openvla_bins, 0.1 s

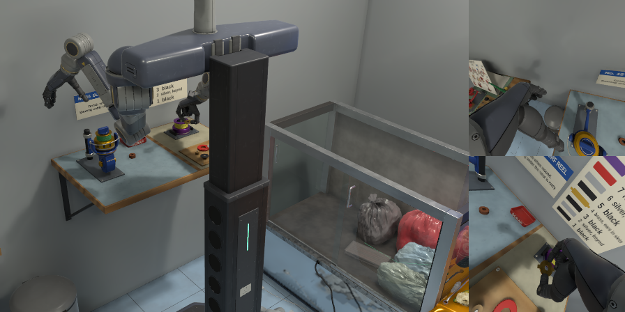R -188 -134 2156, -3 88 47, -82 -29 49, 16, tips 17 25 107, 17 67 108, 6 44 66, -10 41 59, -22 40 54. L -555 -188 1776, 14 74 66, 99 -5 -15, 96, tips 15 12 123, 21 -106 124, 4 -106 125, -13 -107 122, -28 -104 102. Base. Camera 987, 2 -88 -47

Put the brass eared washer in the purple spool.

125 124 135 127 141 135 32 128 128 128 128 128 128 128 128 128 128 128 128 128 128 128 128 128 128 128 128 128 255 128 128 128 128 128 128 128 128 128 128 128 128 128 128 128 128 128 128
